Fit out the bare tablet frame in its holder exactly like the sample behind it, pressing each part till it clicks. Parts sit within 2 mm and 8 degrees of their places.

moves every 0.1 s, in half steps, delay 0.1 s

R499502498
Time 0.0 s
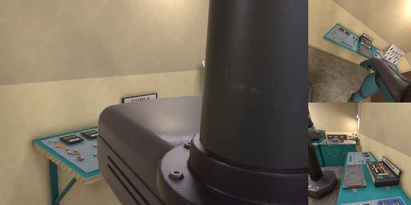C512 R567520400500600500455500589096t515488623i521606624m504606625r487607622l472604602e538403334

B501498501
B505492503
B510485507
B516477510
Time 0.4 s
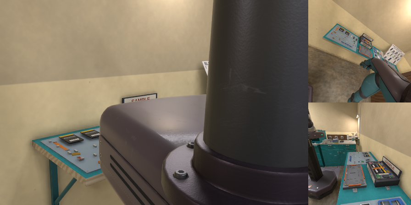C512 R568520403500600500454500589096t515488623i521606624m504606625r487607622l472604602e540403337

B520469514
B525463517
B528458519
B532453521
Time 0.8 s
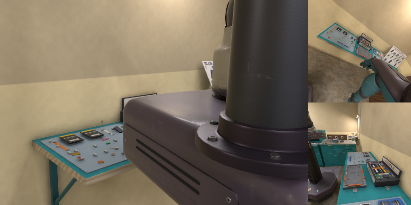C512 R571520419500600500451500587096t515488623i521606624m504606625r487607622l472604602e546403349

B534448523
B537445524
B538443525
B540442526
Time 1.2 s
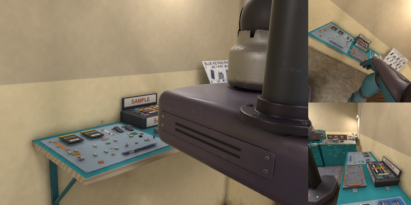C512 R578520448500600500444500583096t515488623i521606624m504606625r487607622l472604602e560403381

B540442526
B539443526
B537445525
B534448523
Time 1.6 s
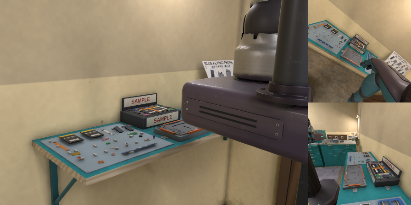C512 R581520478500600500438500578096t515488623i521606624m504606625r487607622l472604602e568403409

B532452521
B529457519
B525463517
B521469514
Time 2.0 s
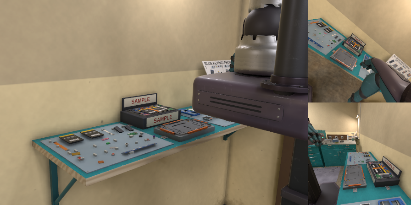C512 R582520500500600500433500575096t515488623i521606624m504606625r487607622l472604602e573403431

B516475511
R499498496 B511483508
B506491505
hold
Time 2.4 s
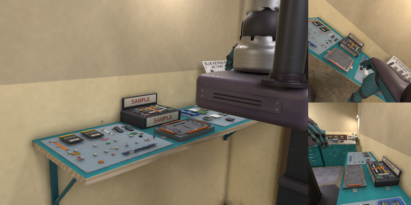C512 R582520509500600499432500573096t515488623i521606624m504606625r487607622l472604602e575403439

hold
hold
hold
hold
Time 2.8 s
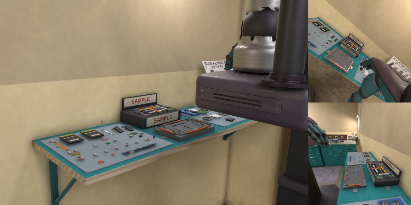C512 R582520509500600500431500573096t515488623i521606624m504606625r487607622l472604602e575403440

hold
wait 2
Ri499500500m500495500r500499500
Ri497500500m500471496r500482501l500495503
Ri495500500m501446477r501452490l503467506
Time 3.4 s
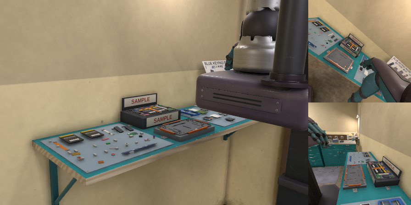C512 R582520509500600500431500573096t515488623i521606624m504603625r487606622l472604602e575403440

Ri495500500m502447460r502437461l507440489
Rm502467455r502455449l507442460
Rm501489470r502481459l502469454
Rr501497482l501494468
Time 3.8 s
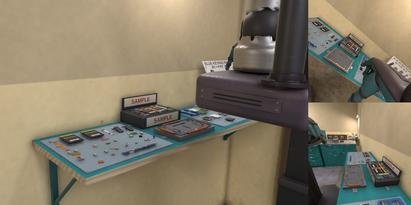C512 R582520509500600500431500573072t515488623i515605624m506545582r489541579l478539581e575403440

Rr500499496l501500491
Rr500500495l501500496
hold
Rl500500498
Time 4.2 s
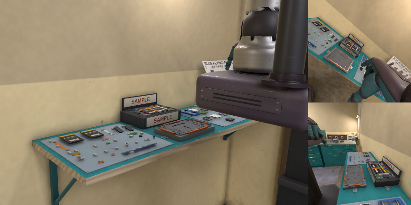C512 R582520509500600500431500573072t515488623i515605624m506544575r490540568l479539561e575403440

Rl500500499
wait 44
R486502497500504500500t500506502i500488502
R468506496500510500500t500512501i500483498
R436518492500522500500i500484497
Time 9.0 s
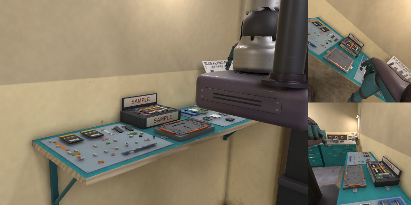C512 R581520509500600500432500574066t515490624i515599625m506544575r490540566l479539559e574403439

R412530491500530500500t500511499i500487487
R402538488500532500500t500509495i501488485
R406538487500530500500t500511489i501490488
R415538487502530500500t500512484i501491494
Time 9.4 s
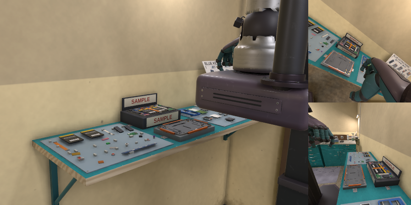C512 R569524508500600500443500582043t515504623i515580614m506544575r490540566l479539559e572403437

R423534487502528500500t500511486i500498498
R433532488500524500500t501511492i500496499
R441528490500520500500t500506500i501492497m500500498r500500499l500500499e474504522
R445526490498520500500t500502500i500498500m501500500r500501500l501500500e458504527
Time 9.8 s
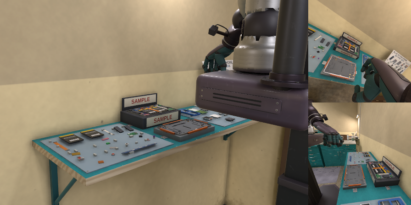C512 R553531506500600500458500591024t516520607i517573607m506544575r490540566l479539559e570403440

R444526492500520500500t501507497i501493498m500500499r500500499l500500499e446506526
R448524493500518500500t501499498i500503501m500500501r500500501l500500501e438508524
R456522493500516500500t500503498i500497499m500500499r500500499l500501500e432510516
R462518495500514500500t500498501i499504502m500500501r500500501l500500501e422510508
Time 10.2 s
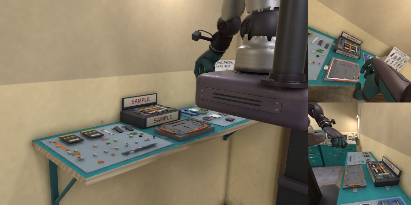C512 R544536504500600499468501595018t517523606i517568606m506544574r490540566l479539559e560404444

R466516496500514500500e412514499
R466516496500512500500m500500501e405516491
R466514496502510500500e403520482
R466514496502510500500e404524478
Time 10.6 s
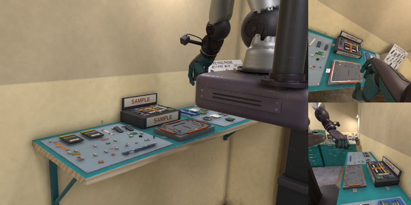C512 R538539504500600499476501597020t517523607i517571608m506544575r490540566l478539560e545407443

R466514496502510500500e408528473
R466516496500512500500e411530470
R450524494500518500500e386548453
R430532491500524500500e363568431
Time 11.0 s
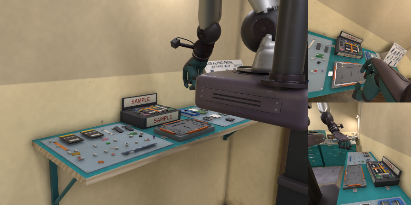C512 R532541503500600500483500598020t517523607i517571608m506544575r490540566l478539560e529412438

R412542489500528500500e355586413
R392550486502536500500e368596401
R376560484502542500500
R364566483502546500500
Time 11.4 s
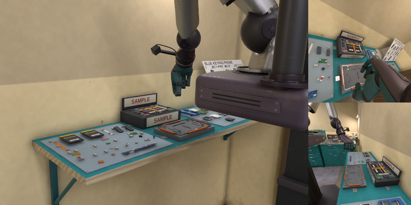C512 R517549501500600499500501600020t517523607i517571608m506544575r490540566l478539560e506427423

R358570482500548500500e436576468
R358572482500550500500e451560506
R358572482500550502500e460552544
R358572482500550502500e462554569
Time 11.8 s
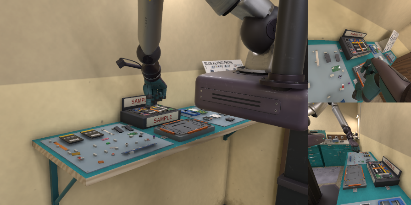C512 R492561498501600500528500596020t517523607i517571608m506544575r490540566l478539560e496439421

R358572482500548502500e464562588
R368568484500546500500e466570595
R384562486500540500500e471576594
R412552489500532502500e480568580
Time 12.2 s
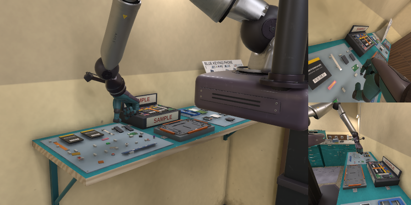C512 R468574495501600500553500585020t517523607i517571608m506544575r490540566l478539560e490451436

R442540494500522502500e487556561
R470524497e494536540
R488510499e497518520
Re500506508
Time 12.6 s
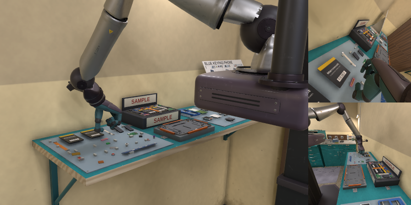C512 R458580494501600500564500577020t517523607i517571608m506544575r490540566l478539560e488458444

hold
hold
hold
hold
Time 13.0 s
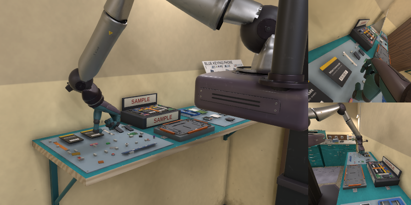C512 R458581494500600499564500577020t517523607i517571608m506544575r490540566l478539560e488458444

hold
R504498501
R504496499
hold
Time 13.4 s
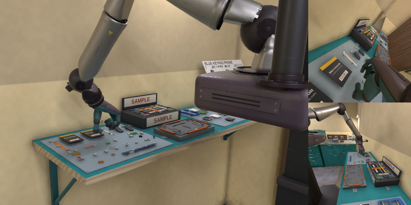C512 R458581494500600499564500577020t517523607i517571608m506544575r490540566l478539560e488458444

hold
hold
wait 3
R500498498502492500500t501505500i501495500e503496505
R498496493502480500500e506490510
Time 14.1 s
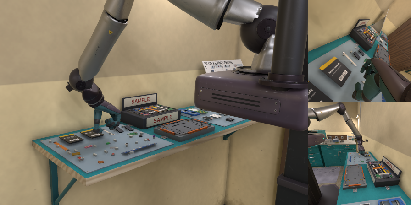C512 R458580494500600500563500577020t517523607i517571608m506544575r490540566l478539560e488457444

R494496484500462500500i501495500
R489498477500446500500t500502500i500495500
R485500469500430500500t500501500
R482502465500420502500t499497500i500499500e499476444
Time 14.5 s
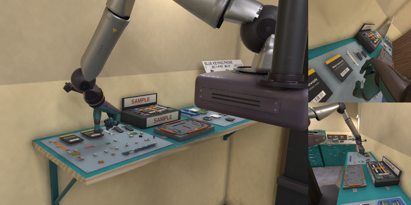C512 R456580492500600500544500590011t517528607i518564608m506544575r490540566l478539560e489454442

R480500464500414502500t500506497i501492496m500500498r500500498l501500499
R480502462500412502500t500504500i500499500m500500499r500500499l501500500
R482502463502416500500t501509497i502491496m500500499r500500499l500500499
R486504464500420500500t500500501i499503501m500500501r500500501l500500501e483530370
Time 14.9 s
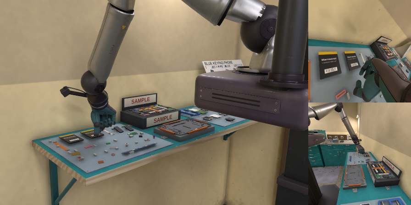C512 R452581486500600500495500600006t517531606i518560607m506544573r490540565l479539559e489451431

R491508469500432500500t500499501e478580313
R494504474498446500500i499505502e486624289
R489496479500454502500
R486490482500458502500
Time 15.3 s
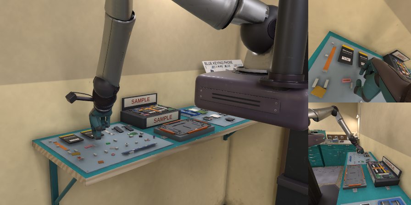C512 R451582481500600500458500591007t517531606i518562607m506544574r490540566l479539560e486467400

R486494482500456502500l500500499
R484498480500450502500
R487502478501448502500
R490502481501456502500
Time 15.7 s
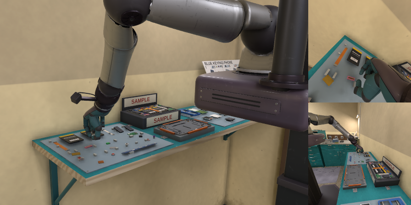C512 R448582477501600499435501576007t517531607i518562607m506544574r490540566l479539559e488484387

R495502488501470502500
hold
R500500498
hold
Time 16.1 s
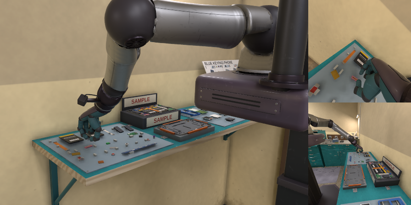C512 R447582475500600500423500564007t517531607i518562607m506544574r490540566l479539559e489489385

hold
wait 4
R502510500
R502522500498500500500
R504530501
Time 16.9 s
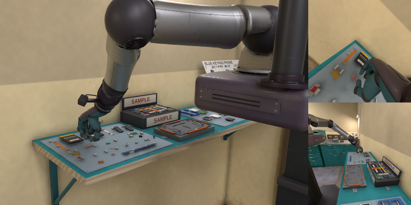C512 R447583475500600500423500564007t517531607i518562607m506544574r490540566l479539559e489490386

R504528501
R504522501
R502516500
hold
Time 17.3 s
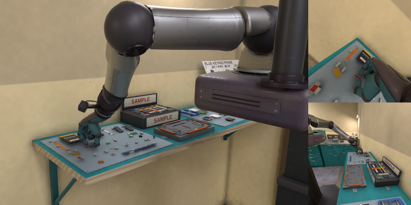C512 R447588475500600499423501564007t517531607i518562607m506544574r490540566l479539559e489493387

hold
hold
Rt500505500i500496501
hold
Ri500496501
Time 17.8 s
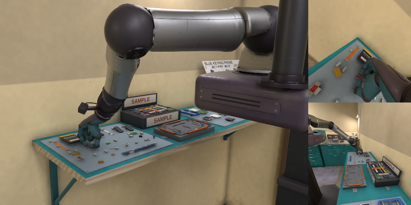C512 R446589476500600499423500564004t517533606i518561608m506544574r490540566l479539559e489493387

R504502499t500502500i500495500
Ri501495500
Rt500497500i500499500
Rt500500499i500499499m500500499r500500499
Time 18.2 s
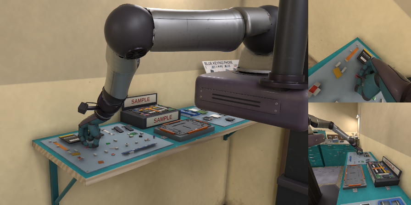C512 R446588476500600499423500564000t517536607i519557608m506544574r490540566l479539559e489494387

Rt500502498i500498498m500500497r500500497l501500497
R504500499
R504494499t501503499i501496499m500500497r500500497
R504488499m500500497r500500497l500500497
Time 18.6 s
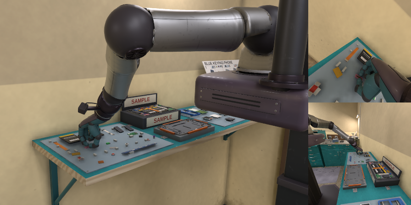C512 R447589476500600499423500564000t517535606i519557607m506544571r490540564l479539557e489493387

R502480500m500500497r500500497
R502474500t500504498m500500497r500500497
R502470500i500496498m500500497r500501497l500501498
R502476499
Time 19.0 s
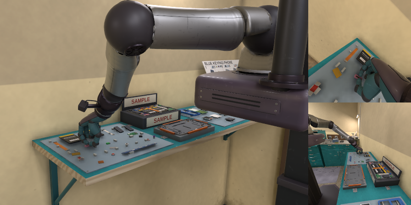C512 R447586475500600499423500564000t518535606i519556608m506544568r490540561l479539554e489491386

R502484499m500500497
Rm500501498r499501499l500501499
R502496500
hold
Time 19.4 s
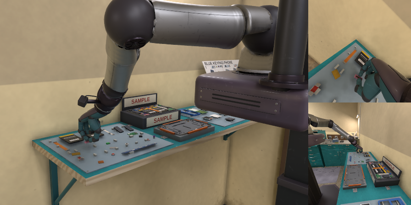C512 R447583475500600499423500564000t517535606i519556608m506545564r490541558l478541552e489489386

Rr500501499
R506498501
R517494504
R534488511500502500500e504506493
R561486519500504500500
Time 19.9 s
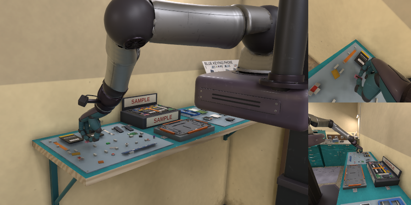C512 R448583476500600499423500564000t517535606i519556608m506545564r490542557l478541552e489489386

R587486530500506500500
R612488538500506500500
R629490544500506500500
R637492546500508500500
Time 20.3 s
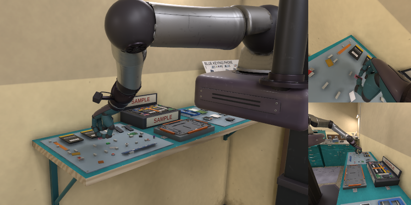C512 R463581481500600499425500566000t517535606i519556608m506545564r490542557l478541552e489493386

R641494547500508500500e488548532
R639494547500508500500
R641496547502508500500
R639496547500508500500
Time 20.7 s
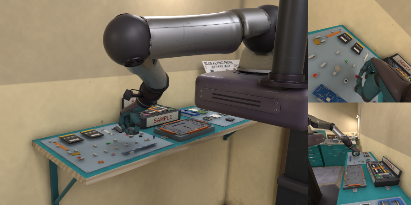C512 R486580489500600500428500570000t517535606i519556608m506545564r490542557l478541552e486501394

R641498547500508500500
R641498547500508500500e479540610
R639500547500508500500e484534630
R628502542500508500500e491532628
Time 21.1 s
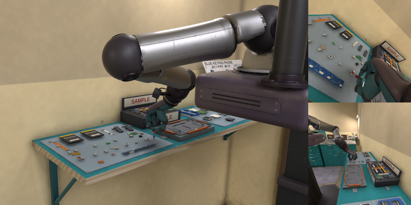C512 R509579497500600500432500573000t517535606i519556608m506545564r490542557l478541552e483509412

R611504536500506500500e503538614
R584508527500504500500e508538584
R557510518500504500500e511534554
R531510510e507518529
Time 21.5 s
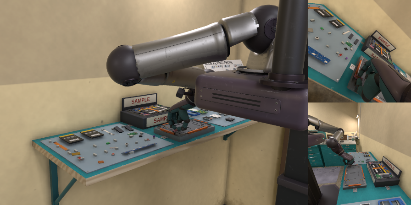C512 R526580503500600500434500575000t517535606i519556608m506545564r490542557l478541552e483514426

hold
hold
hold
hold
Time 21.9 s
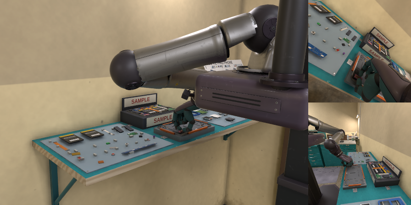C512 R529582504500600500435500576000t517535606i519556608m506545564r490542557l478541552e484516429

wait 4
R502502500
R502506500
R502508500
R502508500
hold
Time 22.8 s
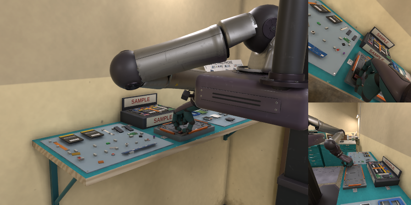C512 R529583504500600500435500576000t517535606i519556608m506545564r490542557l478541552e484516429

hold
hold
Rt500503499i500497498
Rt500501500i500499500
Rt500499500i500501500
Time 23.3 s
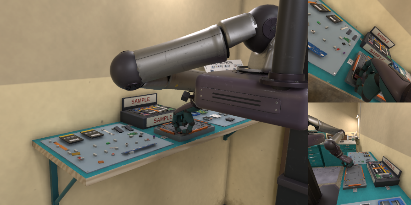C512 R529583504500600500435500576000t517535606i519556608m506545564r490542557l478541552e484516429

Rt500496500i500503500
Rt500495501i499504500
Rt500498500i499505500m500499504r500499502l500499502
Rm500499505r500499504l500499504
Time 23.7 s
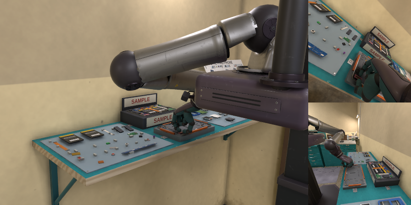C512 R529583504500600500435500576005t517532606i518558608m506545564r490542557l478541552e484516429

Rm500499505r500499504
Rm500500504r500499504l501499504
R502498500r500499503
Rm500500502r500500502l501499502
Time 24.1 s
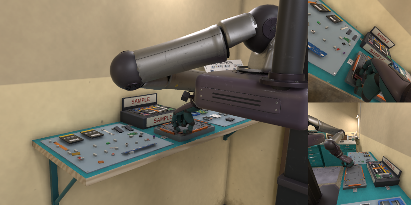C512 R529583504500600500435500576006t517532606i518562608m507543570r490540562l478539557e484516429

R502492500m500500502r500500502l500500502
R502488500m500500502r500500502
R502478499m500500502r500500502
R502474499500502500500
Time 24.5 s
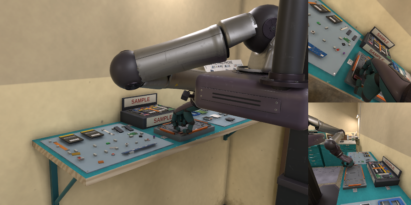C512 R529582504500600500435500576006t517532606i518562608m507543572r490540565l478539559e484516429

R504480499
R504488501
hold
hold
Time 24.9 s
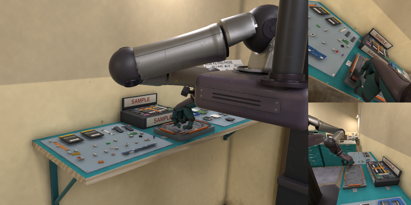C512 R529579504500600500436500577006t517532606i518562608m507543574r490540566l478539559e484514429

Rm500500501
hold
R502498499500504500500
R502498499500510500500
R502496499500524500500
R502498499500540502500
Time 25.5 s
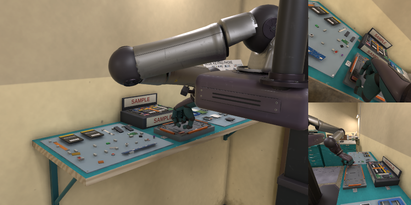C512 R529578504500600500438500579006t517532606i518562608m507543574r490540566l478539559e483512428

R502500499500556502500
R503502497500568500500
R501502496500576500500
R501502496500578498500
